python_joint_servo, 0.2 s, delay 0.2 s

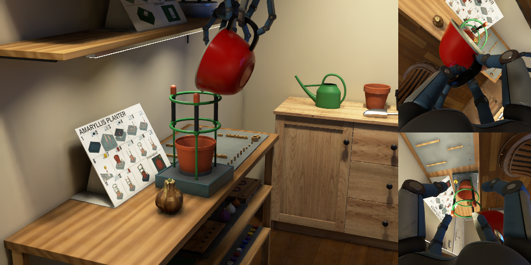R joints 42 76 -86 62 89 -79 -106, 853 -330 497, 5 25 -97, -57 80 18, 109, tips 0 -65 179, 64 0 179, 0 64 179, -64 0 179. L joints 20 83 -89 106 63 -89 -100, 699 -66 617, 36 -4 -93, 93 -7 36, 96, tips 0 49 177, 6 0 177, 1 -67 178, -6 0 177. Torso joints 762. Base. Camera 159 1659 775, 36 -89 -29, -93 -37 0
right.servo_j([0.737, 1.320, -1.506, 1.086, 1.545, -1.377, -1.858])
right.gripper.move(0.109)
right.move_thumb(0.000, -0.065, 0.179)
right.move_index(0.064, 0.000, 0.179)
right.move_middle(0.000, 0.064, 0.179)
right.move_ring(-0.064, 0.000, 0.179)
left.servo_j([0.354, 1.447, -1.545, 1.843, 1.093, -1.550, -1.743])
left.gripper.move(0.096)
left.move_thumb(0.000, 0.049, 0.177)
left.move_index(0.006, 0.000, 0.177)
left.move_middle(0.001, -0.067, 0.178)
left.move_ring(-0.006, 0.000, 0.177)
torso.move(0.762)
base.move(0.000, 0.000, 0.000)

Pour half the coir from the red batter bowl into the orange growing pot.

right.servo_j([0.741, 1.323, -1.505, 1.093, 1.546, -1.380, -1.854])
right.move_thumb(0.000, -0.064, 0.179)
left.servo_j([0.346, 1.462, -1.525, 1.800, 1.136, -1.552, -1.779])
left.gripper.move(0.082)
left.move_thumb(0.000, 0.012, 0.160)
left.move_index(-0.043, 0.000, 0.125)
left.move_middle(0.001, -0.002, 0.148)
left.move_ring(0.043, 0.000, 0.125)
torso.move(0.759)
